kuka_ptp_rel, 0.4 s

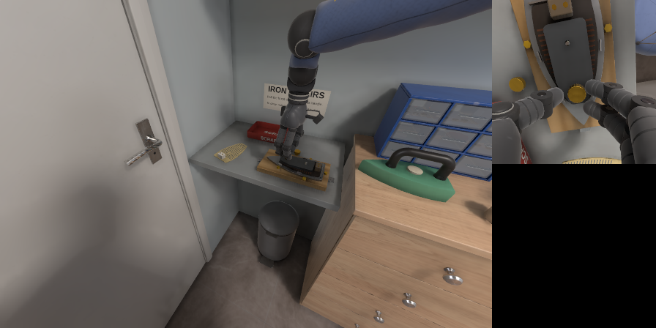R joints 129 15 -117 105 -66 32 21, 705 26 938, 0 0 -100, -92 40 0, 27, tips 0 -25 176, 15 24 178, -15 24 178. Torso joints 472. Base. Camera 139 22 1301, 75 23 -62, 28 -96 0

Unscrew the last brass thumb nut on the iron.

PTP_REL {A1 -3.11, A2 1.49, A3 4.45, A4 -0.13, A5 -4.82, A6 -2.09, A7 41.55}
GRIP(26.6)
